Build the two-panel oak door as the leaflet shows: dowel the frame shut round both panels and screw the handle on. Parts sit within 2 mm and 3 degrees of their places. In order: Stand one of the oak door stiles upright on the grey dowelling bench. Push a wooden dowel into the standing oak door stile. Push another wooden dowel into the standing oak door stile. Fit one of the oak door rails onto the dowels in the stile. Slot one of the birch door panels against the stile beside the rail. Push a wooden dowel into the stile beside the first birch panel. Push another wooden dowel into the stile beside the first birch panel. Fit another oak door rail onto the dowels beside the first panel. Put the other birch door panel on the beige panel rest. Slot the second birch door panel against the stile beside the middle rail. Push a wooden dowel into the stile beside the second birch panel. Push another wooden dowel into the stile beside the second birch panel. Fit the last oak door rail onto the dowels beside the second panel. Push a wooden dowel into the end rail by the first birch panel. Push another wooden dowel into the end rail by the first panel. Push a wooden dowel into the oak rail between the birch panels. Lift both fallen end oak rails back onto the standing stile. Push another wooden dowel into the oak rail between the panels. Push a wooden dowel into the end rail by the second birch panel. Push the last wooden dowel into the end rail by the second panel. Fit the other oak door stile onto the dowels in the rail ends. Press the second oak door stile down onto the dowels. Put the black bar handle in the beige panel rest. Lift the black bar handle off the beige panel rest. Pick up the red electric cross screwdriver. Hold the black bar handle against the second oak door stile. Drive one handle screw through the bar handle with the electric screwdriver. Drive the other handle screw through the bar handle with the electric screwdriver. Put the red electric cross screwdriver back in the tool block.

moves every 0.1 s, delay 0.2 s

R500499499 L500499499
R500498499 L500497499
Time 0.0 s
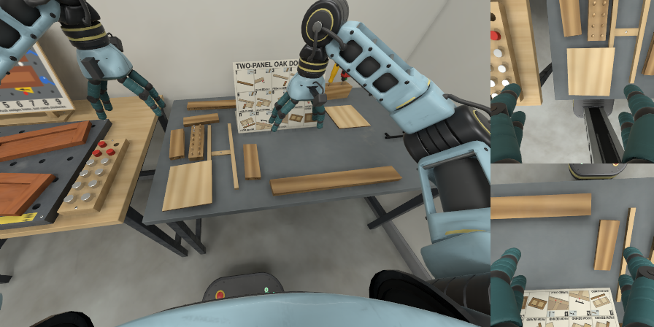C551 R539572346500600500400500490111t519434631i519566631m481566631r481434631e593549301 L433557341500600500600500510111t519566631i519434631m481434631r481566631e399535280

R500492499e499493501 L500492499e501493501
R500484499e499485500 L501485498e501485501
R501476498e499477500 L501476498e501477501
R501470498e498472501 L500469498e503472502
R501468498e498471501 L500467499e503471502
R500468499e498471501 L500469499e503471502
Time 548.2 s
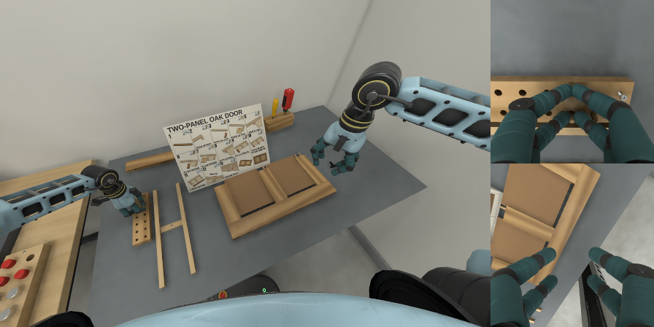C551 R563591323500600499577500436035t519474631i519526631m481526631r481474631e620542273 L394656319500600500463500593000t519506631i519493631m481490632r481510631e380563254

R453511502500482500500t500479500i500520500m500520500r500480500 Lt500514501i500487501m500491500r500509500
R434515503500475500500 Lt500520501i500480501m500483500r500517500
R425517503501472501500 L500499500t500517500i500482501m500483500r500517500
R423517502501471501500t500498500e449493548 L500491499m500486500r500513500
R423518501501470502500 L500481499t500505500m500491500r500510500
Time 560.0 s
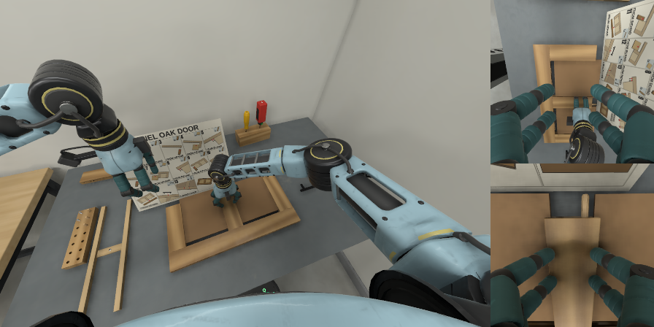C551 R484658329500600500594500534038t519473630i519528630m481528630r481473630e549570306 L443583304500600500466500594039t519528631i519472631m481472631r481528631e383543260

R502485498
hold
hold
hold
hold
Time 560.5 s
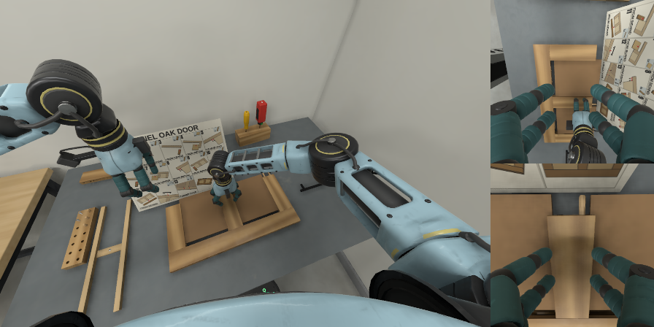C551 R484653328500600500594500534043t519470631i519530631m481530631r481471631e551568307 L443583304500600500466500594039t519528631i519472631m481472631r481528631e382543260

hold
R520494505495513499500t500512500i500487500m500488500r500513500 L500523510503504490500t500488500i500512500m500512500r500488500
R538489512489526498500 L497546522507507479500
R553486517485535498500t500513500i500487500m500487500r500512500 L494565531509509470500t500492500i500508500m500509500r500491500
R557485519483538499500t500508497i500488496m500488496r500512496 L493570533510510467500t500496499i500507498m500507498r500493498
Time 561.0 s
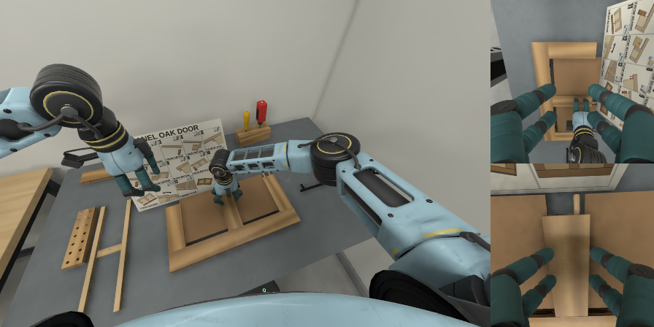C551 R487652329500600498596500527033t519476631i519525632m481525632r481476632e552568307 L443587306505600501468500595029t519522631i519477632m481477631r481524631e382544259

R559485519482538500500t500503500i500497500m500496500r500503500 L493572534509510467500t500498500i500503500m500503500r500497500
R560484518482539502500t500508497i500488495m500488495r500512495 L492572534509510467500t500497499i500505498m500505498r500496498
R560485518483539504500t500498501i500501501m500502501r500498501 L492573535509509467500t500494498i500509497m500509497r500492497
R560485518484539506500t500498501i500503501m500503501 L492570533508508468500t500499500i500502500m500502500r500498500
R560485518484539508500 L494551524506505478500t500497499i500504499m500504499r500496499
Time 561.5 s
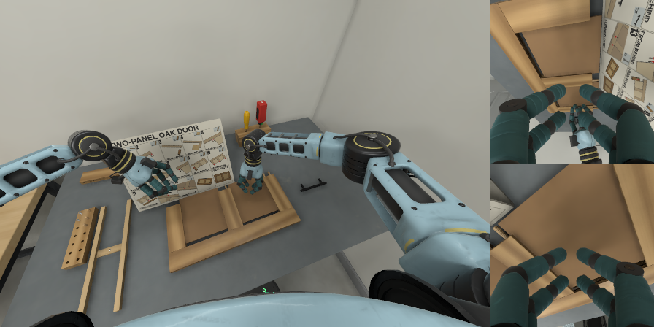C551 R510646337492596475596501473005t519488629i519510629m481510629r481490629e570567307 L442616320551586506484503599012t519515630i519486630m481486630r481515630e378556250

R561485517485538510500 L496527512505502488500t500503501i500495502m500495502r500504502
R561484516487538512500
R561485516488539513500
R561485516490539514500e541498476 Lt500501501
R560486516491539515500e539499472
